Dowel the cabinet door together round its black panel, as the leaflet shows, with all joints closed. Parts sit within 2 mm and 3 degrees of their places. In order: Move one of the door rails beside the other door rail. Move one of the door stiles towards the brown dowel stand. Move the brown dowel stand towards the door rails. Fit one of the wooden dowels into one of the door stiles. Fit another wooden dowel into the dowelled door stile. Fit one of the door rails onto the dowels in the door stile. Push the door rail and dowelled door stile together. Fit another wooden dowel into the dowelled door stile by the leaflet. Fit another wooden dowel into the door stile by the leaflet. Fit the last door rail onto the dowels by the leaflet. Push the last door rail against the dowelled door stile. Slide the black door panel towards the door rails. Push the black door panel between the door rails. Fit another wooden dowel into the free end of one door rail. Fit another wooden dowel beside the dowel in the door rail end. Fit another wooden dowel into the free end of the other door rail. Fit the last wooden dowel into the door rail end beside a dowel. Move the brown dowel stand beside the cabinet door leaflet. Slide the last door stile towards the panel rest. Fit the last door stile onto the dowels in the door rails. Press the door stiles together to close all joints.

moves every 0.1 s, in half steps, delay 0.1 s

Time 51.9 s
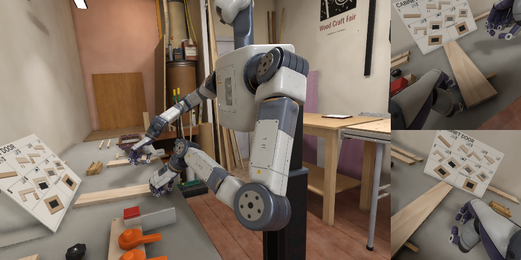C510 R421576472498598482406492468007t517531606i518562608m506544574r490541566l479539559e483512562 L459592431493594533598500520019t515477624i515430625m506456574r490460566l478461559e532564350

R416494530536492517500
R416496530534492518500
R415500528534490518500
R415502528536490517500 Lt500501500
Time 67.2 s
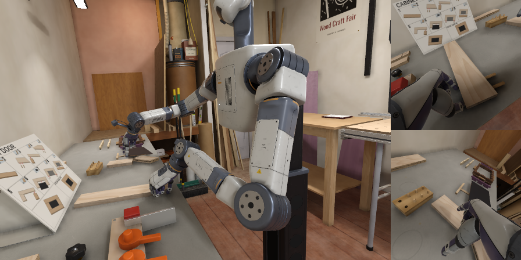C510 R388576525480597488462503592068t515491624i515603625m507544574r490541566l479539560e477522553 L459592430493594533598500520019t515477624i515430625m506456574r490460566l478461560e532564350

R441520549508534494500
R455516537507526496500 Lt499499501
R471510525505518497500
R486504512
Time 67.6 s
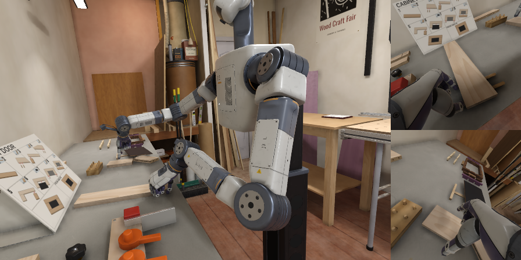C510 R379580534483598496480501598068t515491624i515603625m507544574r490541566l479539560e469525544 L459592430493594533598500520018t515476625i515430625m506456574r490460566l478461560e532563350

hold
hold
Lt499500499
hold
R498500501
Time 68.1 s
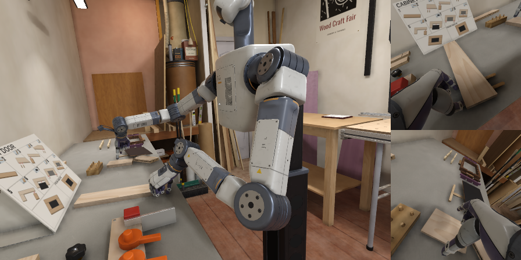C510 R379580534483598497481500598068t515491624i515603625m507544574r490541566l479539560e468525543 L459592430493594534598500520018t515476624i515430625m506456574r490460566l478461560e532564350

hold
hold
hold
R500518500 Lt500501500
R500534500
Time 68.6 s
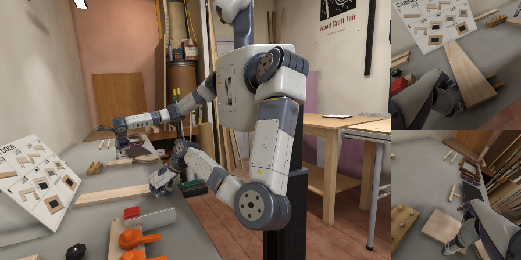C510 R378581534483598497481500598068t515491624i515603625m507544574r490541566l479539560e468525543 L459592430493594533598500520018t515476624i515430625m506456574r490460566l478461560e532564350

R502546499
R500544500 Lt499501500
R502536499
R500524500
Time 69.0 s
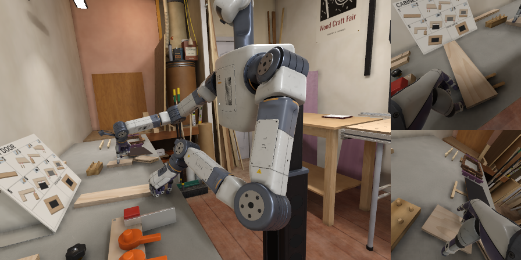C510 R379589534483598497481500598068t515491624i515603625m507544574r490541566l479539560e469529540 L459592430493594533598500520019t515477624i515430625m506456574r490460566l478461560e532564350

R501512502500502500500
R500504500
hold
Rt500507501i500493501
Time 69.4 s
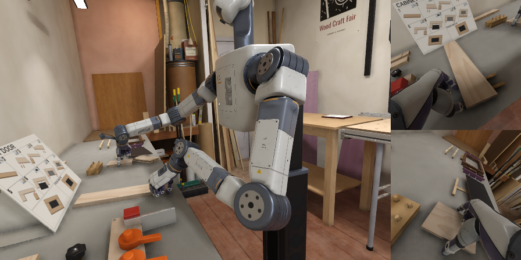C510 R379591534483598497482500598068t515491624i515603625m507544574r490541566l479539560e469529540 L459592430493594533598500520019t515477624i515430625m506456574r490460566l478461560e532564350

Rt500513501i500486501 Lt499501501
Rt500512500i500487500
Rt500509500i500499500
Rt500504501i500495501m500500499r500500499l500500499
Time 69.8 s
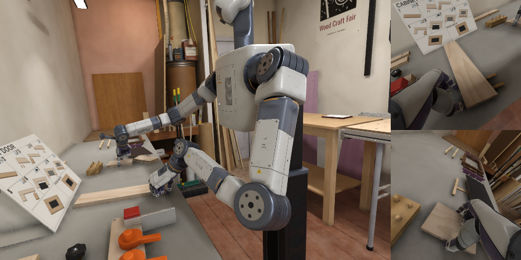C510 R379591534483598497482500598052t515501624i515593625m507544574r490541566l479539560e469529540 L459592430493594533598500520018t515476625i515430625m506456574r490460566l478461560e532563350

Rt501517501i501481501m500500497r500500497l500500498
Rt501528500i502466499l500500497
Rt501530499i502467498m500500497r500500497
R500498500t501532497i502467496m500500497r500500497l501501497 Lt500501500
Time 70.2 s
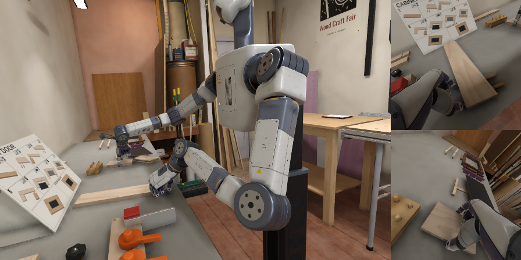C510 R379591534483598497482500598050t515502625i515590626m507544571r490541563l479539557e469529540 L459591430493594533598500520018t515476625i515430625m506456574r490460566l478461560e532563350

R500486500t501533497m500500497r500500497
R500470500t502533497m500500497r500500497l501501498 Lt500501499
R500458500m500500497r500500497l500500498
R500458500
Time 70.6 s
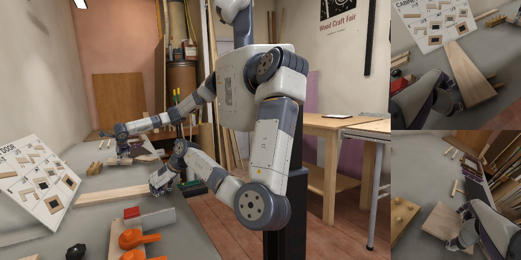C510 R379585534483598497482500598050t515502625i515590626m507544567r490541559l479540554e469528541 L459592430493594533598500520019t515477624i515430625m506456574r490460566l478461560e532564350

R500466500m500500497r500501497l500500498
R500478500
R500488500
Rm500501498r499501499l500501499
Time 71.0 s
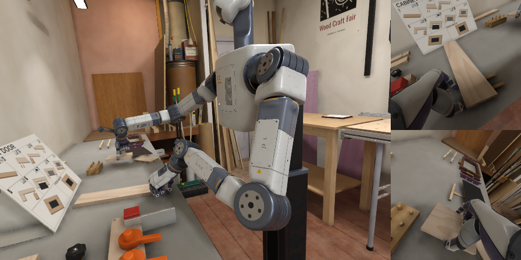C510 R379581534483598497482500598050t515502625i515590626m507544564r491541557l479540552e469526542 L459592430493594533598500520019t515477624i515430625m506456574r490460566l478461560e532564350

hold
hold
Lt499501501
hold
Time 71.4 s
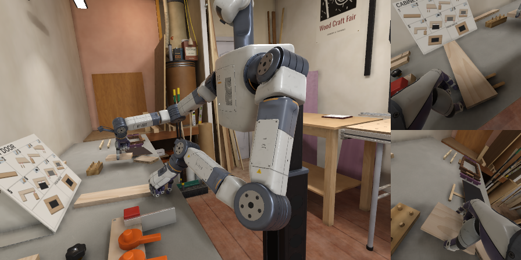C510 R379581534483598497482500598050t515502625i515590626m507545563r490542556l478541551e469526542 L459592430493594533598500520019t515477624i515430625m506456574r490460566l478461560e532564350

hold
hold
hold
R522492485500486500500e515488526 L500502500500502500500
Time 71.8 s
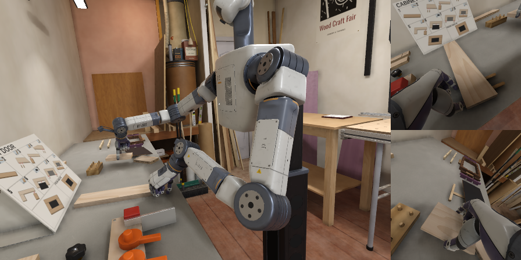C510 R379581534483598497482500598050t515502625i515590626m507545563r490542556l478541551e469526542 L459592430493594533598500520019t515477625i515430625m506456574r490460566l478461560e532563350

R542486469500472500500
R558480461500462500500
R560480457500460500500
R562482456500460500500 L502502499
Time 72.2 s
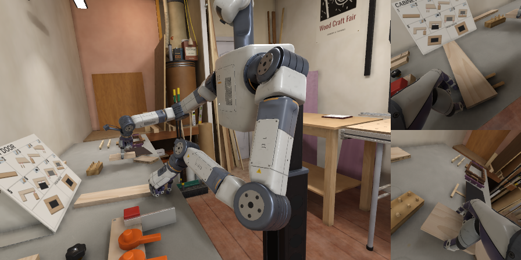C510 R388577527484598494460499592050t515502625i515590626m507545563r490542556l478541551e476522552 L459592430493594534598500520018t515477625i515430625m506456574r490460566l478461560e532563350

R561488454499460498500 Lt500501500
R561490454499460498500
R559492455499460498500
R560496457499460498500 Lt499501500
